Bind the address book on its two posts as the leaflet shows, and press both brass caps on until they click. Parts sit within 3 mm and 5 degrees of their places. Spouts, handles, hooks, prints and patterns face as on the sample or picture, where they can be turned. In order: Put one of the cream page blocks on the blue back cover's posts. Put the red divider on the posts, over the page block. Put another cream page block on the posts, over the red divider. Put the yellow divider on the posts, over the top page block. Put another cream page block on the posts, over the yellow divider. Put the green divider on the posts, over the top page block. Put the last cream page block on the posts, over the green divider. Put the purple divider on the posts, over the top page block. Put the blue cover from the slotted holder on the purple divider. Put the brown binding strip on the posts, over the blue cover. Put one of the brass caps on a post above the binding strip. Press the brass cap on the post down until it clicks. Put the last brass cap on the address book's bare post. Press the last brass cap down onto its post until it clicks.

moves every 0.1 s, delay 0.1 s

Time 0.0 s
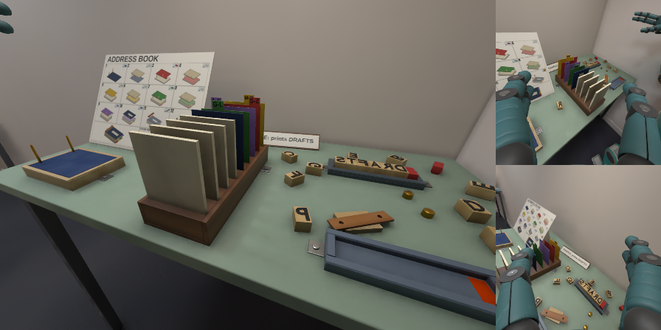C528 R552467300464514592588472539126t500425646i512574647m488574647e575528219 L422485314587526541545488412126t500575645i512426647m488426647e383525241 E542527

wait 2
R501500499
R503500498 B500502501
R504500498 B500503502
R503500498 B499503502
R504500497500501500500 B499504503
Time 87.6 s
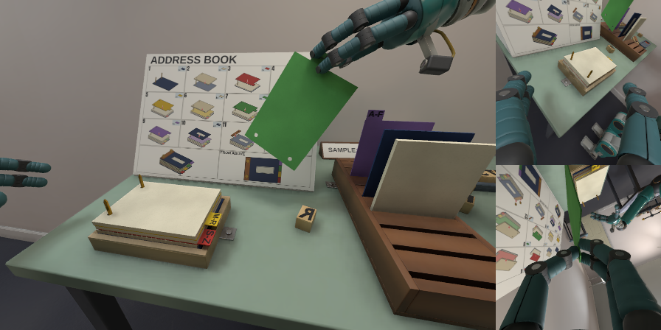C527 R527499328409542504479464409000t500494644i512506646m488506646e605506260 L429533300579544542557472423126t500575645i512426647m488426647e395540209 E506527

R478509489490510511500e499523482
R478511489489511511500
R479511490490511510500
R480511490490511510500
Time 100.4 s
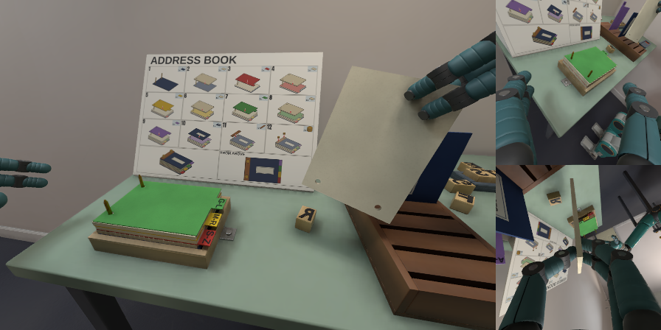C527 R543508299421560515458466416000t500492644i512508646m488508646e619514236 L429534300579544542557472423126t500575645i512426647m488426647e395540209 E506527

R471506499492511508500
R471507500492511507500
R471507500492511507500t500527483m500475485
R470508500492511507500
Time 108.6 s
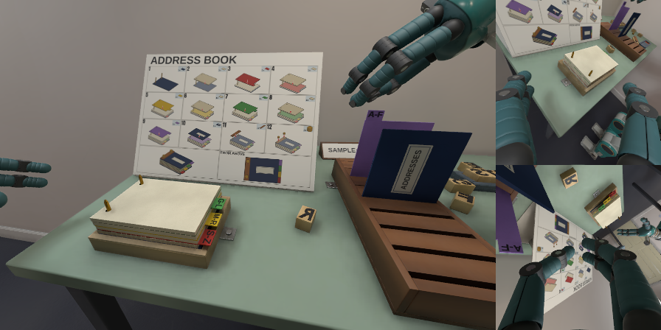C527 R539509320429568518444461427010t500486646i512513647m488513647e601517255 L429534300579544542557472423126t500575645i512426647m488426647e395540209 E506527

R520491509506486494500e514472509
R520493509506486494500e516471507
R519496509506486493500e514472507
R518498509506486493500e511473506
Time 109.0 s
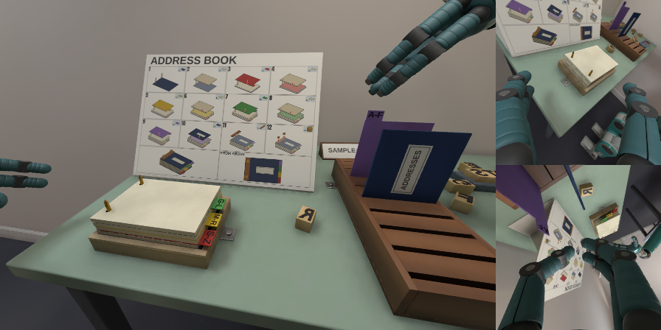C527 R548506323433574509458473414010t500486646i512513647m488513647e607506259 L429534300579544542557472423126t500575645i512426647m488426647e395540209 E506527

R517502509507486493500e509477504
R516506508507486494500e504483504
R515512507506487494500e500491505
R513513507505487494500e500491504
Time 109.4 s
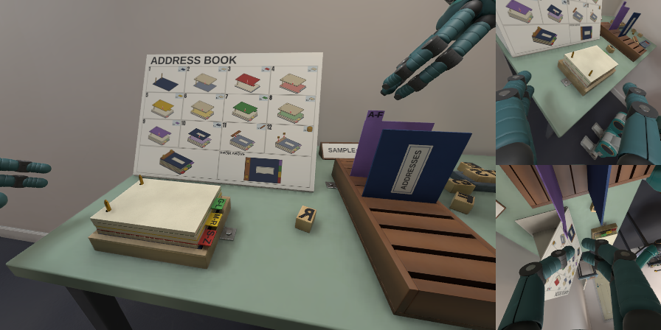C527 R556507327439579503475485404010t500486646i512513647m488513647e610496261 L429534300579544542557472423126t500575645i512426647m488426647e395540209 E506527

R509513506504490495500e502491503
R506507504504493496500e503492501
Re502496500
R501501500
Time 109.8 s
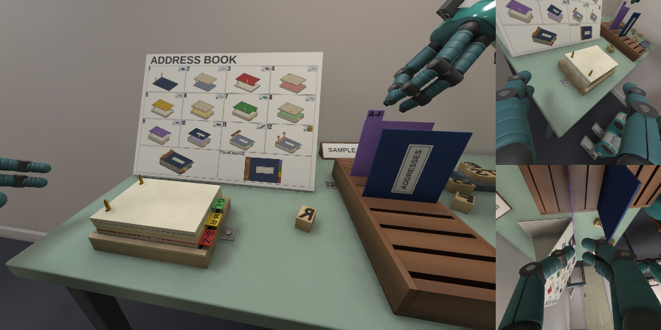C527 R559512329444583500488492401010t500486646i512513647m488513647e611492262 L429534300579544542557472423126t500575645i512426647m488426647e395540209 E506527

hold
R500501500
hold
R497504502499500500500
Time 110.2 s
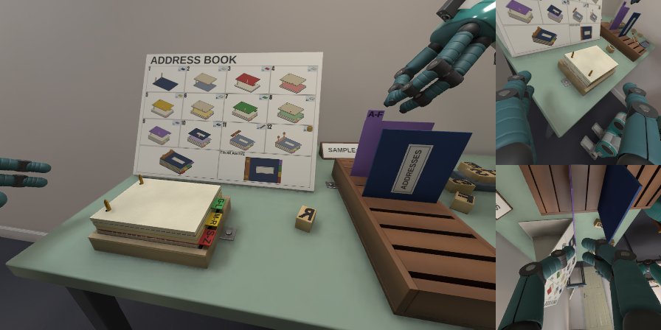C527 R559512329444583500488492401010t500486646i512513647m488513647e611492262 L429534300579544542557472423126t500575645i512426647m488426647e395540209 E506527

R494509504498499499500
R493513504498499499500
R492513503
R493512502499500500500
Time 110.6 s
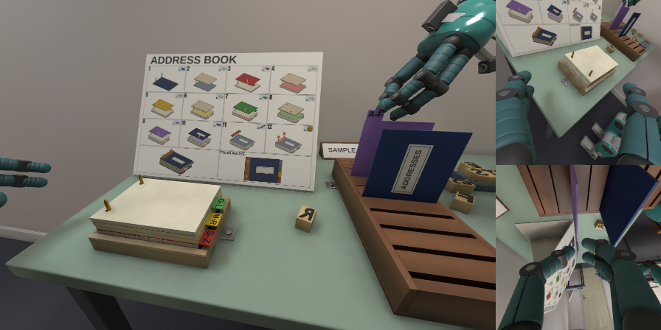C527 R557516330445584498489490401010t500486646i512513647m488513647e609493264 L429534300579544542557472423126t500575645i512426647m488426647e395540209 E506527

R494510501
R496506500
R499502500
hold
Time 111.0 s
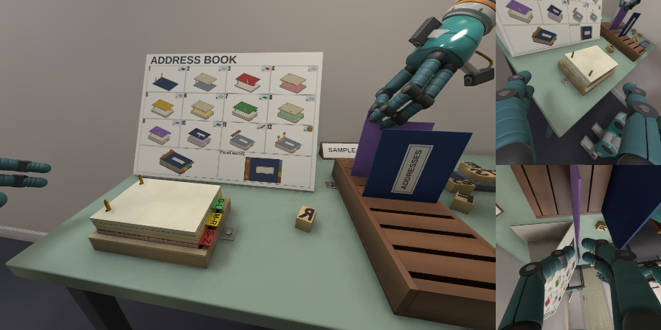C527 R555520330445584497489489401010t500486646i512513647m488513647e608495264 L429534300579544542557472423126t500575645i512426647m488426647e395540209 E506527

Rt500504500i500495500m500495500
Rt500506500i500494500m500494500
Ri500493499m500493499
Rt500506499i500494499m500494499
Rt500508496i500493497m500493497
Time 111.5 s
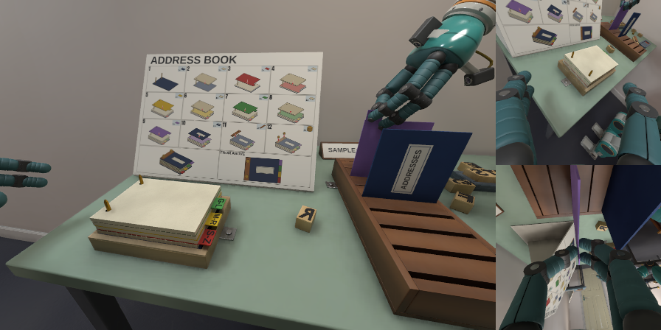C527 R555520330445584497489489401000t500491646i512507647m488507647e608495264 L429534300579544542557472423126t500575645i512426647m488426647e395540209 E506527

Rt500520489i500484492m500485492
Rt500529480i500476486m500477486
Rt500530480i500476486m500476486
Ri500476486
hold
R500496500
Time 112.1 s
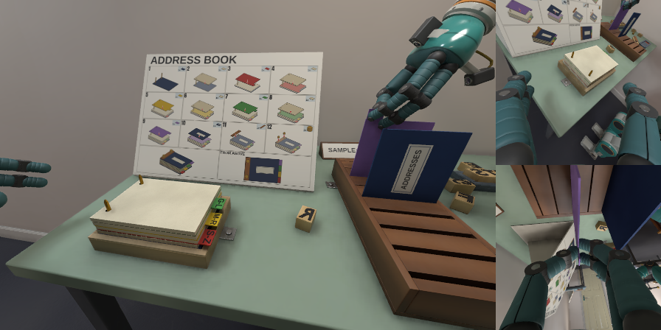C527 R555519330445584497489489401000t500494644i512506646m488506646e608495264 L429534300579544542557472423126t500575645i512426647m488426647e395540209 E506527

R500491500
R499481501
R499474501
R497470501499502502500
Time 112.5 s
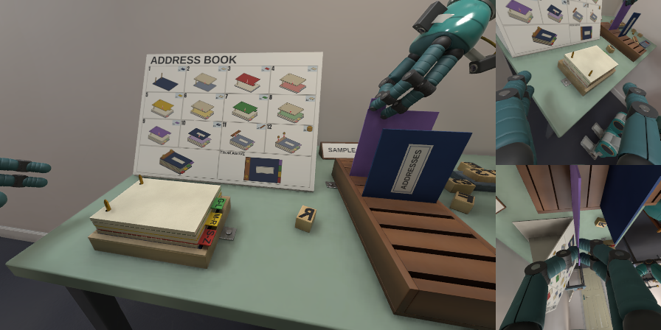C527 R555514331445584497489489401000t500494644i512506646m488506646e608493265 L429534300579544542557472423126t500575645i512426647m488426647e395540209 E506527

R495471502498505505500
R491476505496507508500
R486481506495509511500
R482486507495510511500
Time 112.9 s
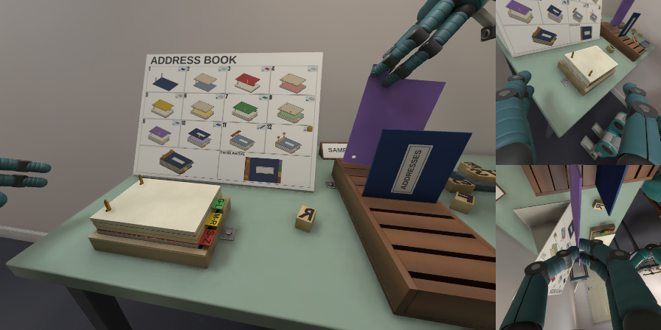C527 R552502332438578498482484403000t500494644i512506646m488506646e606489268 L429534300579544542557472423126t500575645i512426647m488426647e395540209 E506527

R480490507495511511500
R478495506495511511500
R478498505495510511500
R477501504495510511500
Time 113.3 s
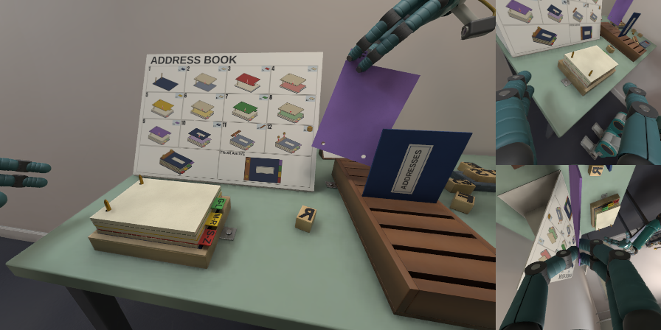C527 R543498335426567504470473409000t500494644i512506646m488506646e604492269 L429534300579544542557472423126t500575645i512426647m488426647e395540209 E506527

R476503502494510511500
R477505499494510511500
R478505497494511511500
R478505495493511511500e500520488
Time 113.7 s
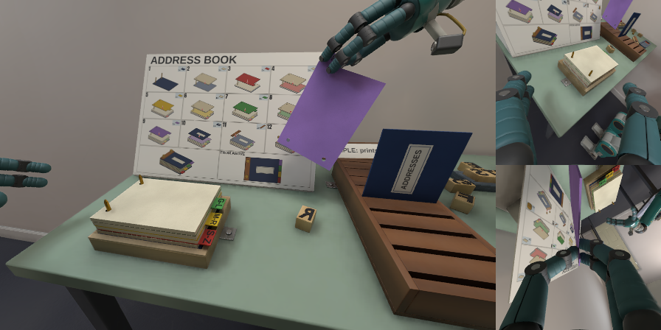C527 R532499336417555510462459417000t500494644i512506646m488506646e602500267 L429534300579544542557472423126t500575645i512426647m488426647e395540209 E506527

R478506493493510511500
R479507491493510510500
R479508490492511511500
R478507489492511511500
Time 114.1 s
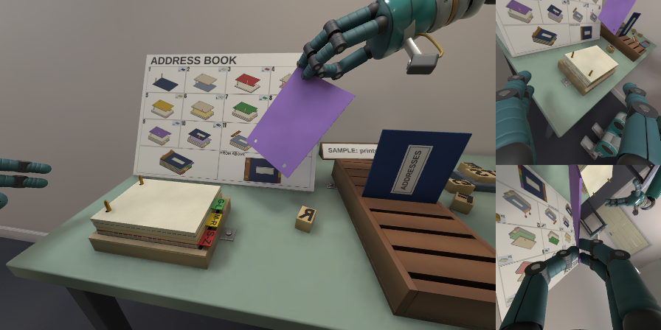C527 R523502333412543519457445429000t500494644i512506646m488506646e601509261 L429534300579544542557472423126t500575645i512426647m488426647e395540209 E506527

R478509488492510511500
R478510489492510511500
R479511489492511510500
R479510488492511510500
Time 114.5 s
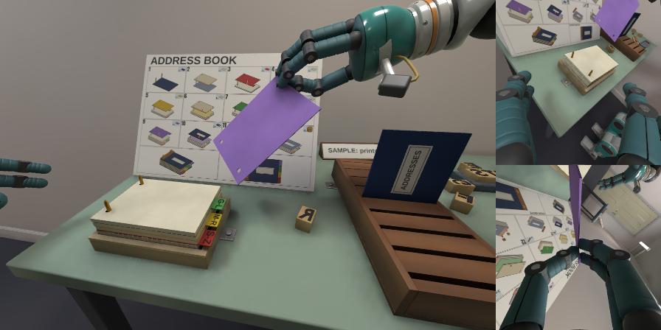C527 R513505328410532529457429443000t500494644i512506646m488506646e599520254 L429534300579544542557472423126t500575645i512426647m488426647e395540209 E506527

R479511488492510511500
R480512488492510511500
R481511487493510510500
R481511487493510510500
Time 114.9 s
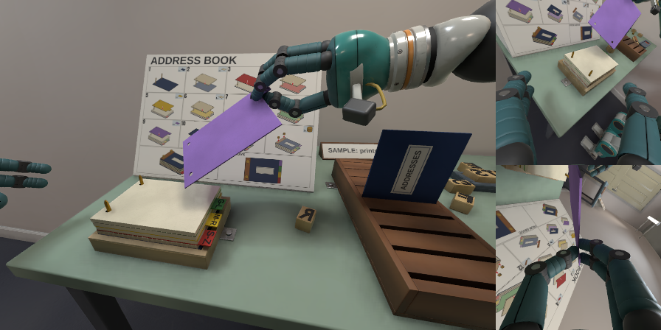C527 R505509323411522540462417459000t500494644i512506646m488506646e594530246 L429534300579544542557472423126t500575645i512426647m488426647e395540209 E506527

R481512487492510510500
R481513488492510510500
R482513489492510510500
R484513490493510510500
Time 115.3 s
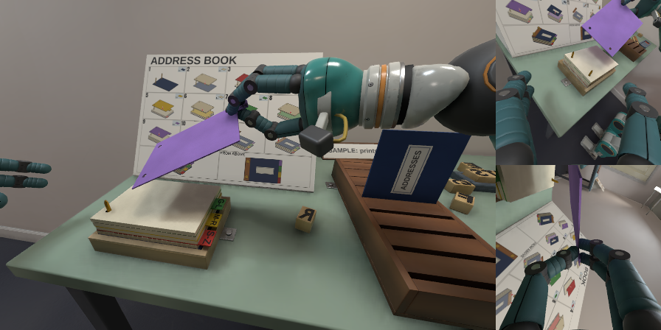C527 R496514318415514551470408475000t500494644i512506646m488506646e586540236 L429534300579544542557472423126t500575645i512426647m488426647e395540209 E506527

R486513491493510509500
R488513493493509509500
R489514494493509509500
R492518495494508508500
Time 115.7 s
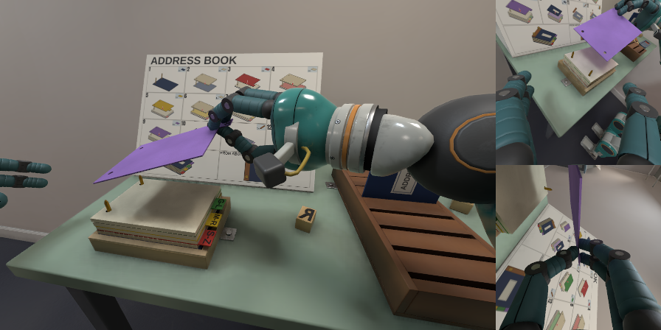C527 R492518316421509561479403487000t500494644i512506646m488506646e572548223 L429534300579544542557472423126t500575645i512426647m488426647e395540209 E506527

R495519496495506506500
R498516498497503503500
R500511500
R500506500
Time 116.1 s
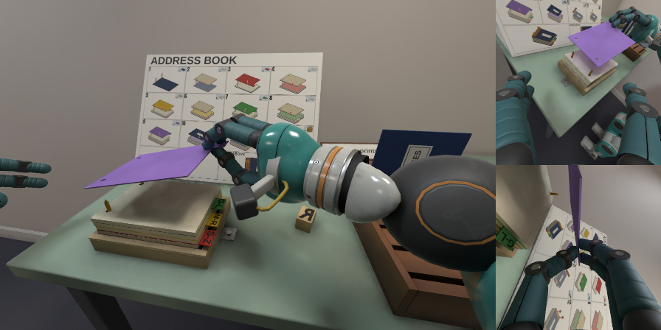C527 R489526314426506567487401496000t500494644i512506646m488506646e565551214 L429534300579544542557472423126t500575645i512426647m488426647e395540209 E506527

R500503500500500500500t500528481i500475485
hold
R500500500
R500500500
R499504498
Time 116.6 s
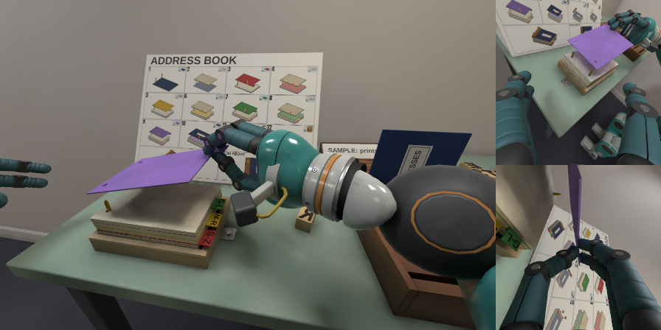C527 R489527314426506567487401496000t500494644i512506646m488506646e565551213 L429534300579544542557472423126t500575645i512426647m488426647e395540209 E506527

R498510496499500501500
R498512497
R499511499
R500510500500499500500e504500499
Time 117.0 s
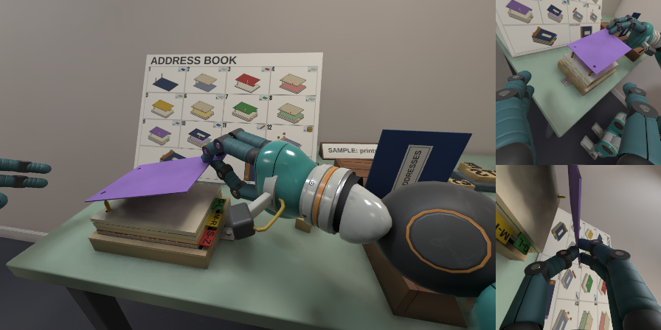C527 R489531313426506567488401496000t500494644i512506646m488506646e566551212 L429534300579544542557472423126t500575645i512426647m488426647e395540209 E506527

R500509500
R500509500
R500509500
R501506500
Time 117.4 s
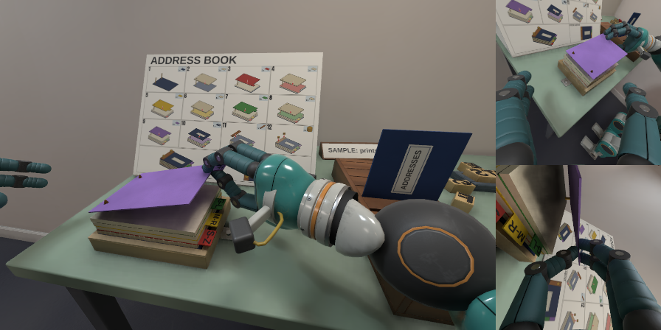C527 R488535313426506567488401496000t500494644i512506646m488506646e567551211 L429534300579544542557472423126t500575645i512426647m488426647e395540209 E506527

hold
hold
hold
R499499500498500498500t500517491i500486493m500486493
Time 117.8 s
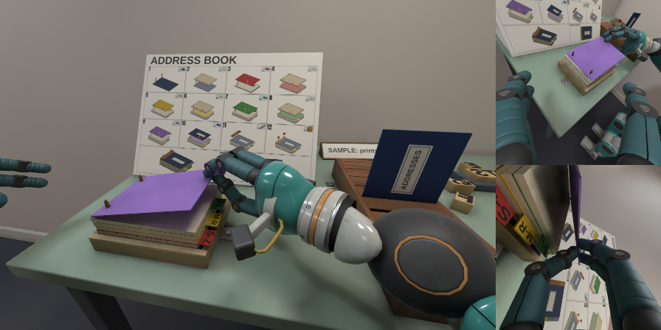C527 R489536313426506567488401496000t500494644i512506646m488506646e568551211 L429534300579544542557472423126t500575645i512426647m488426647e395540209 E506527

R499499500496501495500t500502499i500498499m500499499
R499499500493501492500t500499500i500501500m500501500
R499501500490502489500t500498500i500502500m500502500
R500503501489502487500t500497500i500503500m500503500
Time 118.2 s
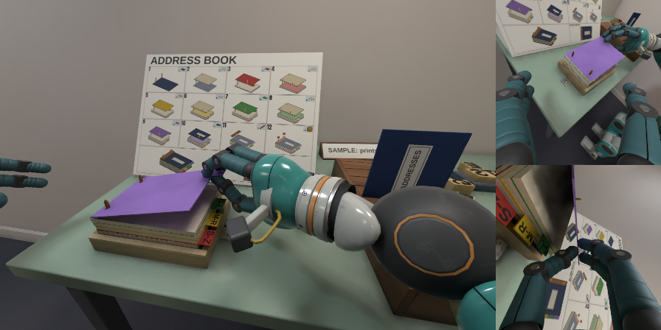C527 R488536313427518566480402504000t500491645i512507647m488507646e564552211 L429534300579544542557472423126t500575645i512426647m488426647e395540209 E506527

R500505501488502486500t500494500i500507500m500506500
R501505500489502487500t500493500m500506500
R503504500490502488500t500495500
R507502499492502491500e492497514
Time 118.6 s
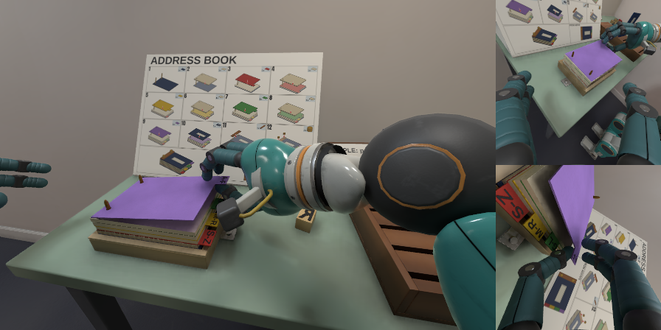C527 R489539313435542563462410521011t500485645i512513647m488513646e556551216 L429534300579544542557472423126t500575645i512426647m488426647e395540209 E506527

R511500499494501493500e497498511
R512497500497498493500
R512494500500495494500
R513492501503492494500
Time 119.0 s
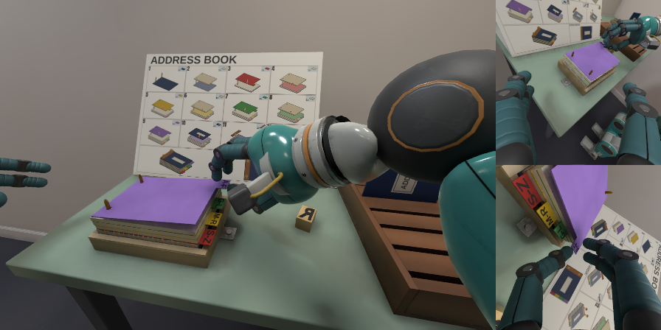C527 R493538313440554559452416526014t500484645i512515647m488514646e556550222 L429533300579544542557472423126t500575645i512426647m488426647e395540209 E506527

R514490502505489494500t500501500
R514489503507487494500
R514489504507486495500
R513489503506485495500
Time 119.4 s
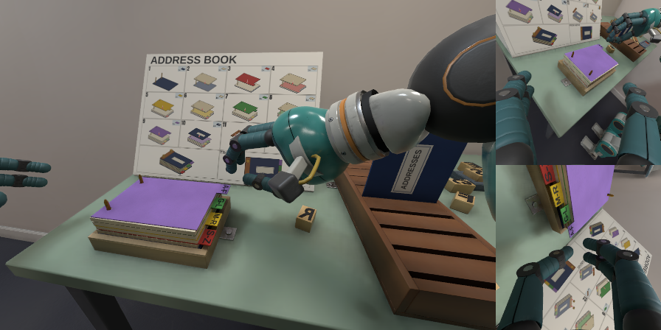C527 R499535313435554554441420511013t500484645i512515647m488514646e565548229 L429533300579544542557472423126t500575645i512426647m488426647e395540209 E506527

R514490503506485494500
R514491503506485494500
R514491504505485494500e520486517
R515490504505485494500e518485518
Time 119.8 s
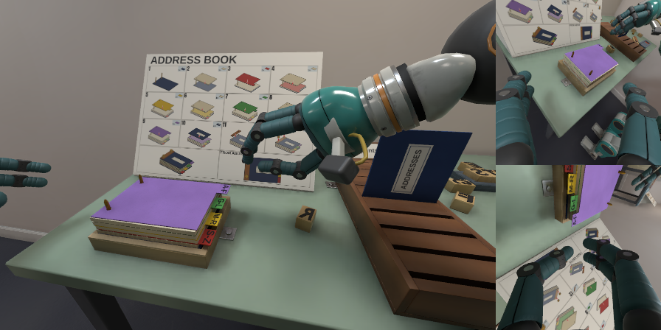C527 R505530314429556543435425490013t500484645i512515647m488514646e577543237 L429533300579544542557472423126t500575645i512426647m488426647e395540209 E506527

R516490503505484494500e519484517
R516491502505484494500
R516489503505485494500
R517490502505486493500
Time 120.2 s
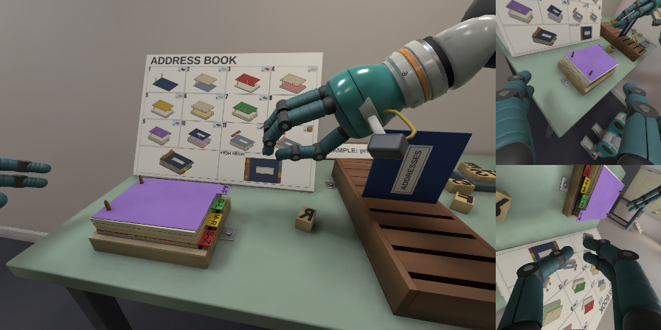C527 R512527315426560531433433468013t500484645i512515647m488514646e585536244 L429534300579544542557472423126t500575645i512426647m488426647e395540209 E506527

R518489501505486493500
R519488500505486493500
R520487500506486494500
R521488499506486494500
